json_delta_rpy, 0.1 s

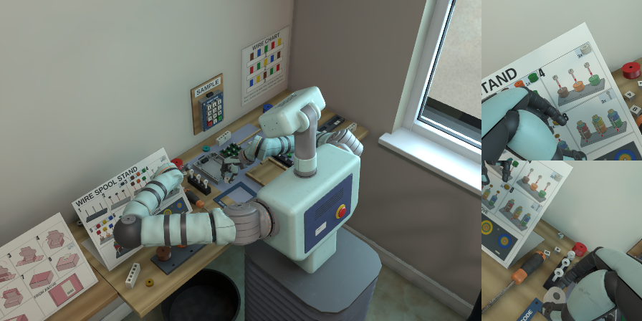R 409 -32 146, -2 30 -95, 100 8 0, 9, tips 14 24 104, 13 54 105, 5 38 53. L 509 181 176, 6 -30 -95, -99 -17 0, 24, tips 12 -14 105, 13 -65 106, 5 -36 62. Base. Camera -566 881 1441, 52 -53 -67, -71 -70 0

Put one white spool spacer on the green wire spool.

{"right": {"position": {"x": -3.9, "y": 22.7, "z": 1.5}, "rotation": {"roll": 0.2, "pitch": 0.0, "yaw": 3.3}, "grip": 0.00}}
